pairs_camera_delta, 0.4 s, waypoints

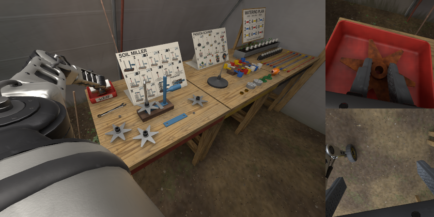R 489 403 -128, 0 73 68, 74 46 -50, 110. L -410 -130 820, -41 2 91, 85 -36 39, 25. Base. Head 43 43. Camera 1299, 0 -73 -68

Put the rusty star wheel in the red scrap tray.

R: position x=+0 y=+1 z=+0 | L: position x=-1 y=+2 z=+1 rotation rx=+0.0 ry=-0.1 rz=+0.0 grip=-25 | base forward=+0 left=+0 turn_left=+0.1 | head pan=-0.1 tilt=+0.0
